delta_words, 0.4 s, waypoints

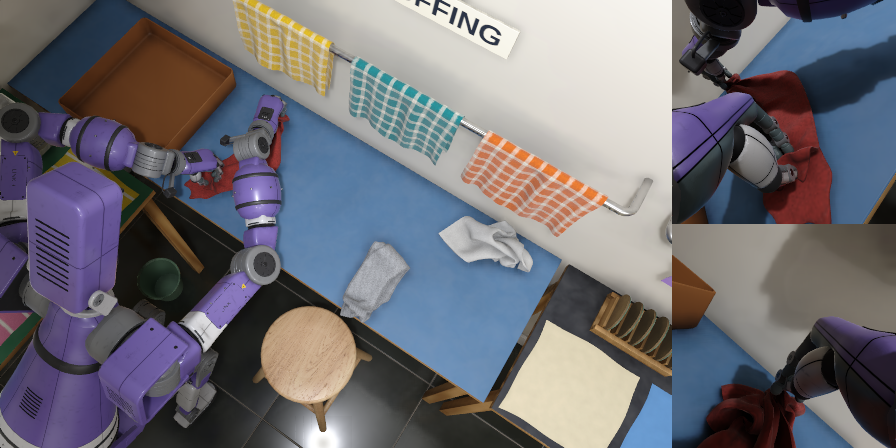R -161 1299 825, 12 88 45, 22 -47 85, 0, tips 10 53 121, 20 40 121, 4 56 128, -13 47 122. L -325 1328 631, 0 100 0, -85 0 -53, 13, tips 15 -34 124, 21 -61 126, 4 -63 125, -14 -65 123. Base. Camera 2126, 1 93 35, 100 -1 0

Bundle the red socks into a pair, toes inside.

R right 0 cw 1t509527484i498488493m501484491r500500500 L left 4 near 4 tipaway 0 open 36t500516501i499478498m500481500r502489499 B499500500
